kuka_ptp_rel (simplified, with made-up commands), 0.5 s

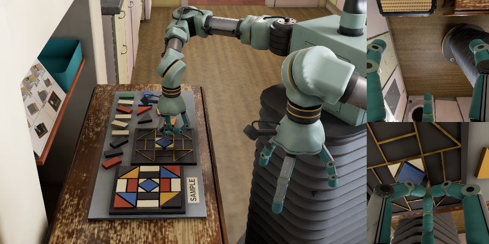R joints 86 68 -100 122 -128 94 9, 389 -338 796, 0 0 -100, -95 -31 0, 10, tips 0 -13 133, 11 7 133, -11 7 132. L joints 113 49 -90 101 -120 131 -84, 466 275 1052, 0 0 -100, 0 -100 0, 142, tips 0 82 147, 71 -41 147, -71 -41 147. Torso joints 288. Base. Camera 1002 745 1600, -44 -73 -52, -86 51 1

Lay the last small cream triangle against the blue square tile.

R: PTP_REL {A1 -0.70, A2 -0.67, A3 0.05, A4 -0.62, A5 -0.19, A6 -0.43, A7 1.20}
R: GRIP(0.0)
L: PTP_REL {A1 -0.02, A2 -0.01, A3 -0.02, A4 -0.06, A5 -0.01, A6 -0.02, A7 -0.04}
